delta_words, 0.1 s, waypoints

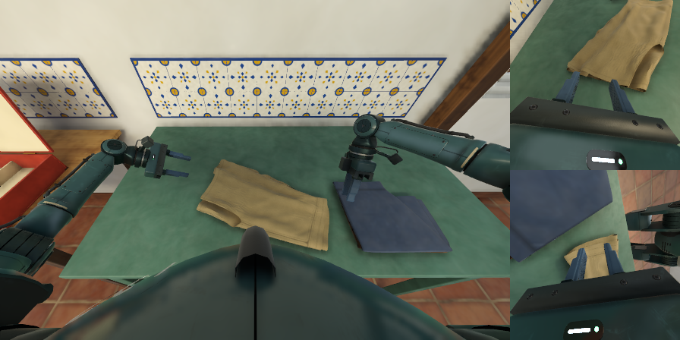R 291 454 306, -10 87 -48, -16 -49 -85, 33. L -252 462 434, 82 53 21, 2 35 -94, 55. Base. Head 0 48. Camera 1381, 0 74 67, 100 0 0

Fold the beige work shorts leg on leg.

R down 1 tipaway 0 L left 3 down 10 near 6 tipaway 10 cw 7 tipleft 1 open 4 B500500500 E500499
